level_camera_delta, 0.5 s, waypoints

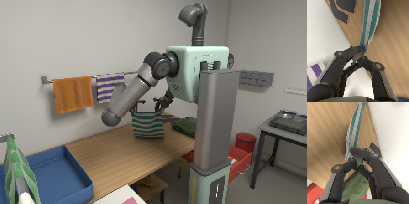R 42 483 1330, -39 78 49, -21 -60 77, 0, tips 0 0 143, 23 -7 143, 0 13 150, -23 -12 139. L -152 486 1339, -1 77 63, -8 63 -77, 0, tips 0 -1 142, 23 7 143, 0 -12 150, -23 11 140. Base. Camera 1550, 0 30 95, 100 -1 0

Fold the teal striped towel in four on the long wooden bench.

R505440559520501505500t500522484i500493495m500473488r500500500 L501438559520498503501t500480485i500507495m500525488r500500500 B500500500
